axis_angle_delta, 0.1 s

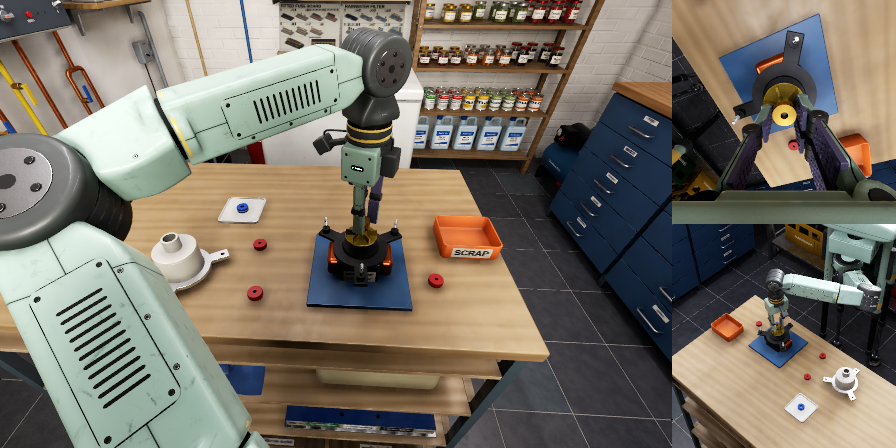R 632 -147 138, 0 0 -100, 82 -58 0, 26. Base. Camera 239 -17 475, 75 -16 -65, -21 -98 0

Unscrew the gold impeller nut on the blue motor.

position: 0.1 0.0 0.0; rotation: -0.02 -0.11 -0.99 1.6; gripper: 1.7
base: 0.0 0.0 0.0
